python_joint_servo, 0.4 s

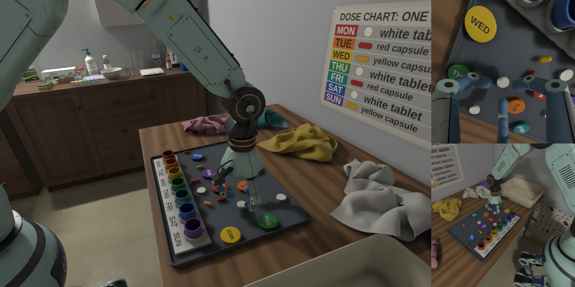R joints 18 31 102 5 38 -100, 449 -156 811, -1 0 -100, 21 98 0, 37, tips 0 -31 135, 21 12 132, -21 12 132. Torso joints 209. Camera 157 -511 1220, 47 74 -48, 83 -56 -6
arm.servo_j([0.317, 0.534, 1.782, 0.091, 0.666, -1.747])
arm.gripper.move(0.037)
arm.move_thumb(0.000, -0.031, 0.135)
arm.move_index(0.021, 0.012, 0.132)
arm.move_middle(-0.021, 0.012, 0.132)
torso.move(0.209)

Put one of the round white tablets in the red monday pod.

arm.servo_j([0.316, 0.543, 1.785, 0.093, 0.652, -1.747])
arm.gripper.move(0.035)
arm.move_thumb(0.000, -0.025, 0.133)
arm.move_index(0.022, 0.013, 0.133)
arm.move_middle(-0.022, 0.012, 0.133)
